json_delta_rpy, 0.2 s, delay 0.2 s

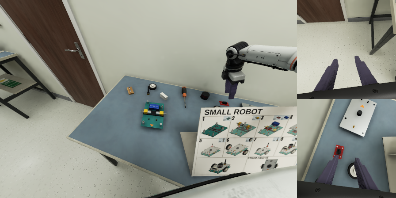R 482 -584 962, -17 -33 -93, -93 37 4, 46. L 425 623 968, 46 -9 -88, -34 -94 -8, 48. Base. Camera 149 -16 1369, 68 -14 -72, -20 -98 0

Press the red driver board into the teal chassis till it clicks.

{"right": {"position": {"x": 1.9, "y": -8.8, "z": -19.2}, "rotation": {"roll": -0.3, "pitch": -0.4, "yaw": -0.6}}}
